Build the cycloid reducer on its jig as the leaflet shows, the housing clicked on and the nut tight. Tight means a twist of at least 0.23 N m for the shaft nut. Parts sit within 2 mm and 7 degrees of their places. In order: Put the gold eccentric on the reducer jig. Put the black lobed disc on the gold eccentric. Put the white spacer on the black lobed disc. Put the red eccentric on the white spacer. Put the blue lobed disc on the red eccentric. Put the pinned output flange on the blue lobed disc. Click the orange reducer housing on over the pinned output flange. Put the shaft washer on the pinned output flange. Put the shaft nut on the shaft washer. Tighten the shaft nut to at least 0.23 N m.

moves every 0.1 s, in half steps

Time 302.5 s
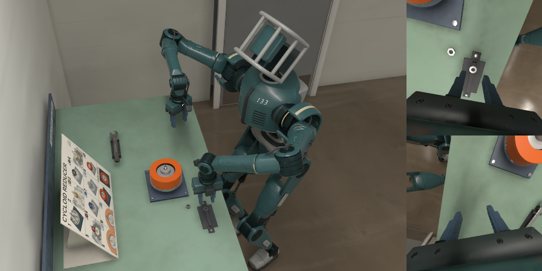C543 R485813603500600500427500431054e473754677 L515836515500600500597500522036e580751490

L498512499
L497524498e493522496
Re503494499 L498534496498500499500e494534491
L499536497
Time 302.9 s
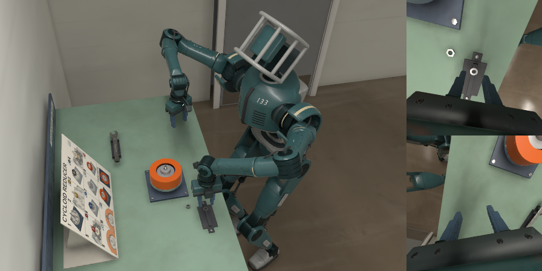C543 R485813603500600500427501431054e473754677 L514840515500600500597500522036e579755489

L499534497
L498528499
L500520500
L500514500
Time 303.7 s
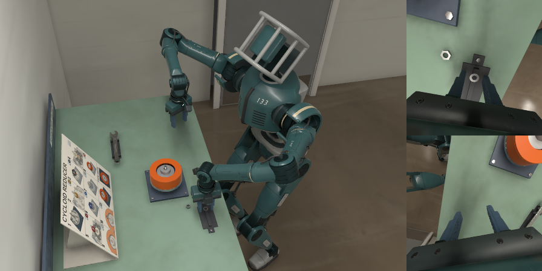C543 R485813603500600500427501431054e473753677 L514847515500600500597500522036e577759489

hold
hold
hold
hold
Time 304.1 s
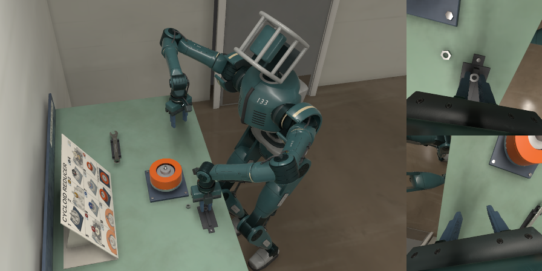C543 R485813603500600500427501431054e473753677 L514847515500600500597500522018e577759489

hold
L500490500
L497470501
L482452509
L457440521
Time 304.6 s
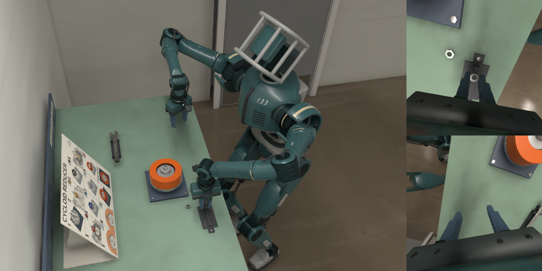C543 R485813603500600500427501431054e473753677 L513842515500600500597500522018e577757490

L431440531
L414446539
L410452548
L412454556e424486560
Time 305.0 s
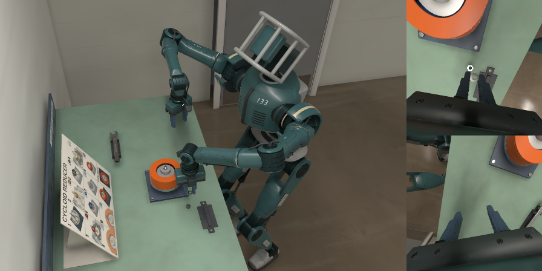C543 R485813603500600500427501431054e473753677 L497830523501600500597499522018e564754498

L418454565
L422452573
L432458577
L440466578499500502500
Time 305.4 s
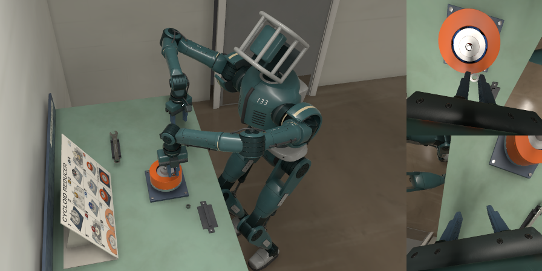C543 R485813603500600500427501431054e473753677 L480820539501600500597499522018e550752512

L453482567
L467502545
L483514522
hold
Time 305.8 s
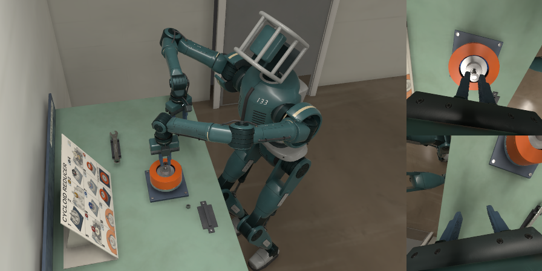C543 R485813603500600500427501431054e473753677 L473819549500600499597500522018e542754522

hold
hold
L500500500
L500502500
L501506498502500501500
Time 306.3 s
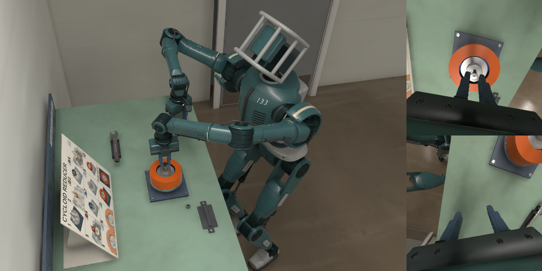C543 R485813603500600500427501431054e473753677 L473820549500600499597500522018e542754522

L501510498
L501510498
L500512500
L500512500
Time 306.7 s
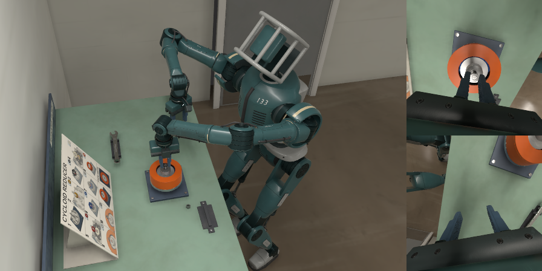C543 R485813603500600500427501431054e473753677 L473822549500600500597500522018e543755521

L500512500
L500512500
L500512500
L500512500
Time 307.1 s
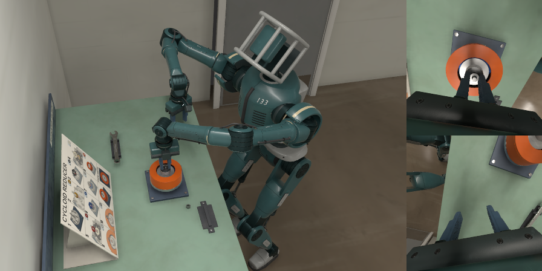C543 R485813603500600500427501431054e473753677 L473824549500600500597500522018e542756521

L500510500
L500506500
hold
hold
L500500500
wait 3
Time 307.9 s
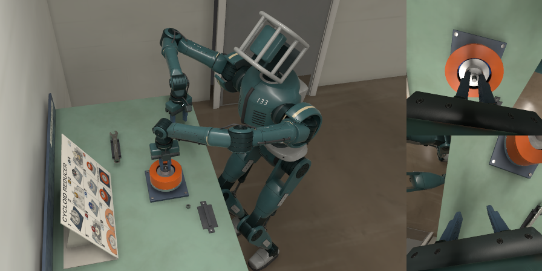C543 R485813603500600500427501431054e473753677 L473825549500600500597500522018e542757520

L500500500500500500510
hold
hold
hold
L500498500
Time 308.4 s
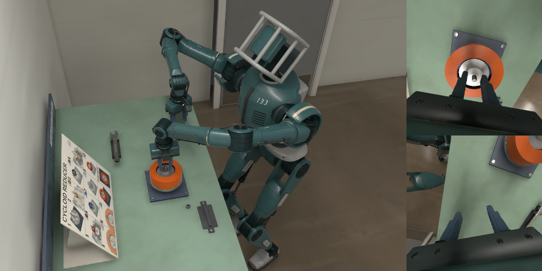C543 R485813603500600500427501431054e473753677 L473825549499600500597500522028e542757520

L500484500
L501466498500498500507
L514458483500488500500
L529464464501476498500
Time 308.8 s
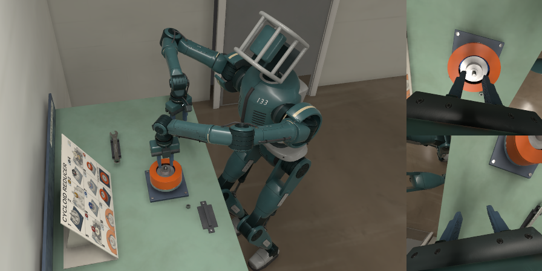C543 R485813603500600500427501431054e473753677 L474820548500600500597500526035e544754519

L540486452501466498500
L546512446500462500500
L547532445500462500500
L547538445500462500500
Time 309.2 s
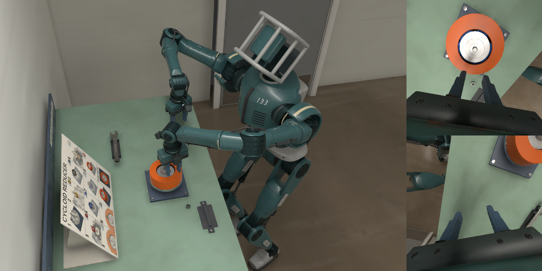C543 R485813603500600500427501431054e473753677 L483820537499600501587500550035e552751509

L547544445499460497500
L547548445499460497500e536506464
L546552446500464500500e537504467
L541552450500466500500e533510469
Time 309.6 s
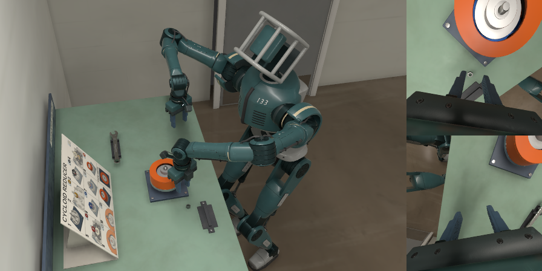C543 R485813603501600500427501431054e473753677 L493831525500600500569500572035e561752501

L529546464500474500500
L517540478498484499500
L508524491
L502508497
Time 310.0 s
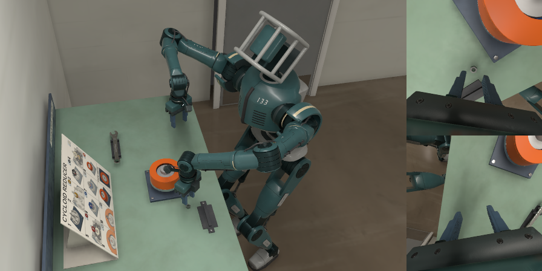C543 R485813603500600500427501431054e473753677 L497839520501600500559500581035e563755498

hold
hold
L500510500
L500522500
L500532500502502501500
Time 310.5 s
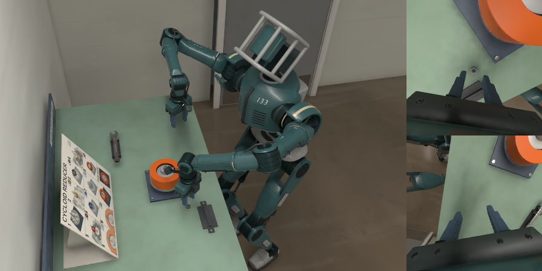C543 R485813603500600500427501431054e473753677 L497841519501600500559500581035e563756498

L498534499
L499532497
L500528500
L500520500
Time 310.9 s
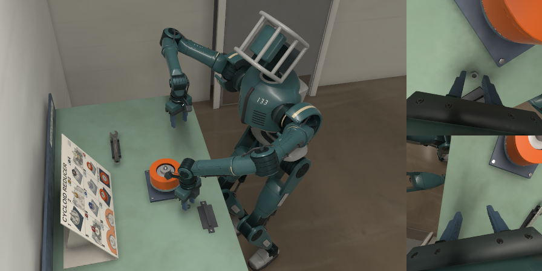C543 R485813603500600500427501431054e473753677 L497848519500600501560499580035e562760497

L500512500
L500506500
L500502500500500500464
hold
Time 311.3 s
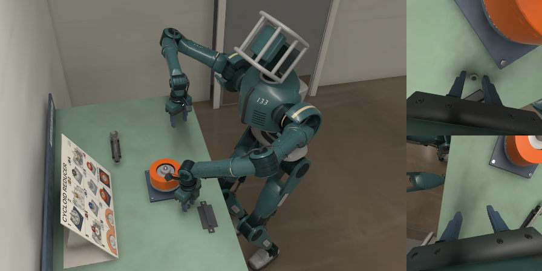C543 R485813603500600500427501431054e473753677 L497849519500600501560499580034e561761497

L500500500
hold
hold
hold
L500498500
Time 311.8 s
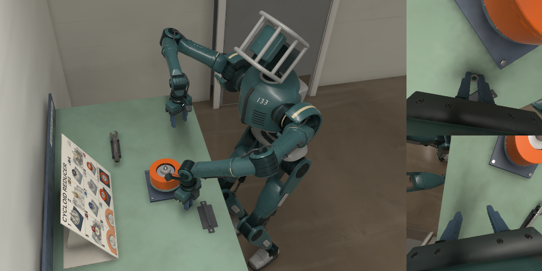C543 R485813603500600500427501431054e473753677 L497849519500600501560499580016e561761497

L500482500
L499460502500496500500
L493436507500484500500
L488424514498470499500
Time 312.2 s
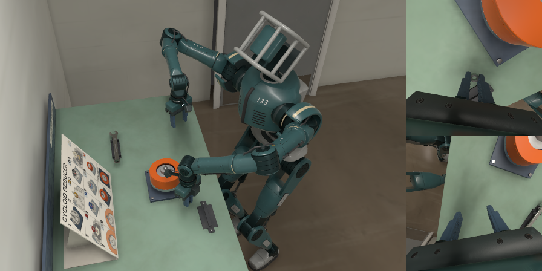C543 R485813603500600500427501431054e473753677 L497842520500600501556499583016e563757498

L482426524498452499500e490452525
L477436528500438500500
L474448531500430500500
L473458533500428500500
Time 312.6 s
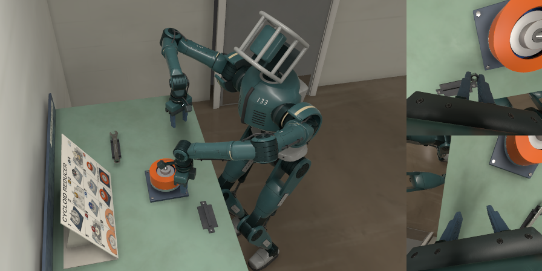C543 R485813603500600500427501431054e473753677 L492828525500600501517499598016e560749503

L472468534498426499500
L472472532498426499500
L472478532499426502500
L473482533499426502500e477480538
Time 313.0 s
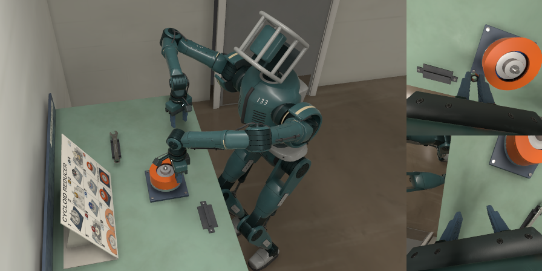C543 R485813603500600500427501431054e473753677 L487822532500600500464500593016e555744510

L473484533500426500500e477480542
L473482533500426500500
L473484533500428500500
L473486533499428502500
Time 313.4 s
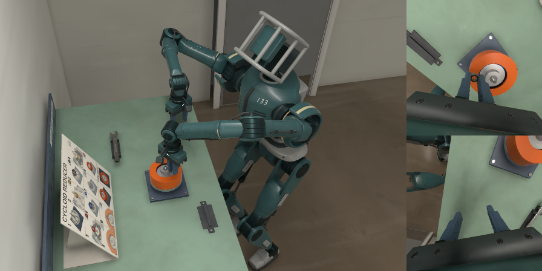C543 R485813603500600500427501431054e473753677 L481818539500600500421500562016e550741519

L473490533500426500500e477506530
L473492533500428500500e477510528
L475496529500434500500
L479500527500442500500
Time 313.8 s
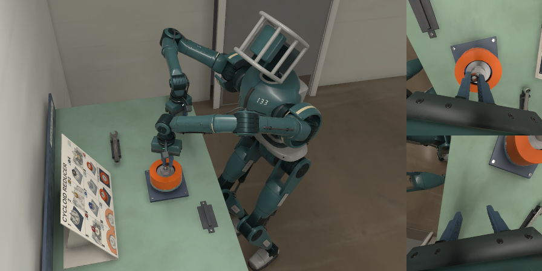C543 R485813603500600500427501431054e473753677 L476817546500600501401500515016e546742526

L485508519500458500500
L491512511499472502500e487512508
L495510504500486500500
hold
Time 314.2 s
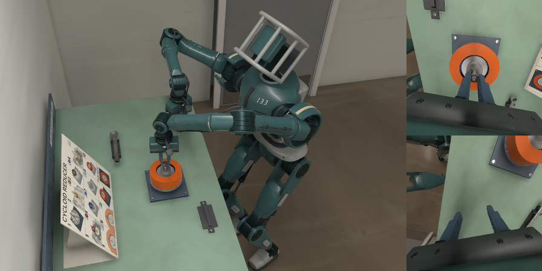C543 R485813603500600500427501431054e473753677 L473818549500600500400500492016e543744528

L499500502500500500500
hold
L500500500
L501504498
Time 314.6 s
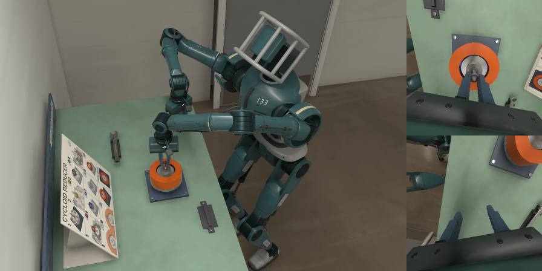C543 R485813603500600500427501431054e473753677 L473819549500600500400500492016e543744529

L502508501499500502500
L502510501
L500510500
L500512500
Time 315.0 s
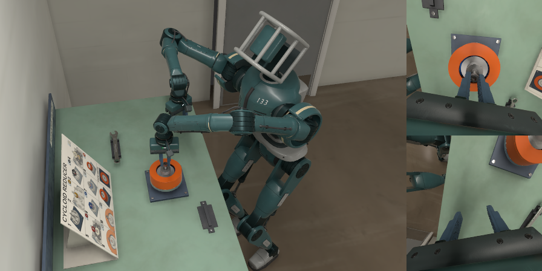C543 R485813603500600500427501431054e473753677 L473820549499600500400499492016e543744528

L500512500
L500512500
L500512500
L500512500
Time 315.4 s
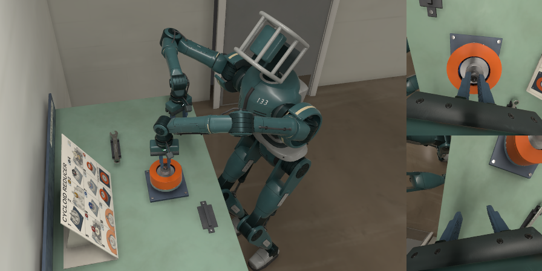C543 R485813603500600500427501431054e473753677 L473823549499600500400499492016e543745528

L500508500
L500500500
hold
hold
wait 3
